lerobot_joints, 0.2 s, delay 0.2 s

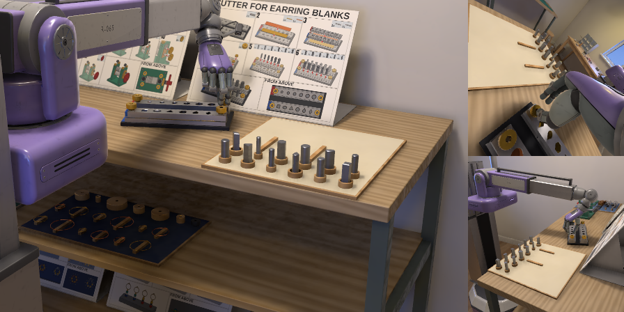R joints -5 84 253 -26 -114 137, 702 -33 79, -3 -2 -100, -72 -69 4, 19, tips 15 31 122, 24 66 123, 6 64 123, -8 31 78, -18 32 70. Torso joints 702. Base. Camera -864 -854 626, 83 42 -37, 45 -89 1
{"j1.pos": -4.6, "j2.pos": 84.0, "j3.pos": 252.9, "j4.pos": -25.7, "j5.pos": -114.1, "j6.pos": 136.8, "grip.pos": 20, "thumb_x.pos": 15.0, "thumb_y.pos": 31.2, "thumb_z.pos": 121.7, "index_x.pos": 23.7, "index_y.pos": 65.6, "index_z.pos": 122.6, "middle_x.pos": 6.3, "middle_y.pos": 64.3, "middle_z.pos": 122.7, "ring_x.pos": -8.5, "ring_y.pos": 31.2, "ring_z.pos": 78.2, "little_x.pos": -18.3, "little_y.pos": 32.3, "little_z.pos": 70.4, "t1.pos": 702.2, "forward.pos": 0.0, "left.pos": 0.0, "turn_left.pos": 0.0}

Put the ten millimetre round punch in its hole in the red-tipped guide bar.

{"j1.pos": 1.2, "j2.pos": 83.7, "j3.pos": 163.0, "j4.pos": -30.9, "j5.pos": -106.8, "j6.pos": 124.7, "grip.pos": 18, "thumb_x.pos": 14.6, "thumb_y.pos": 31.0, "thumb_z.pos": 121.9, "index_x.pos": 24.2, "index_y.pos": 64.0, "index_z.pos": 123.4, "middle_x.pos": 6.4, "middle_y.pos": 63.7, "middle_z.pos": 122.9, "ring_x.pos": -8.5, "ring_y.pos": 31.2, "ring_z.pos": 77.2, "little_x.pos": -17.3, "little_y.pos": 32.3, "little_z.pos": 70.4, "t1.pos": 702.2, "forward.pos": 0.0, "left.pos": 0.0, "turn_left.pos": 0.0}
